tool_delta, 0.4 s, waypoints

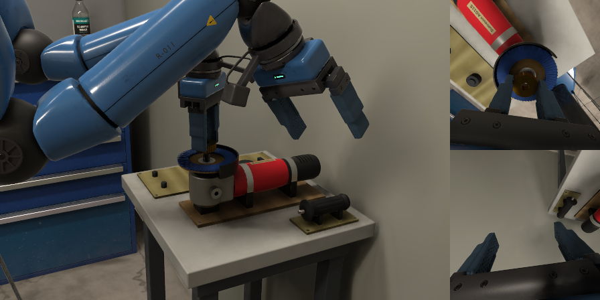R 141 203 616, 55 82 17, -65 28 71, 94. L -32 305 832, 2 100 0, -40 1 -92, 39. Base. Camera 449, 1 36 93, 100 -2 0

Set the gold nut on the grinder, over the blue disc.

R501501498500500499500 L504503500499498501461 B500500500
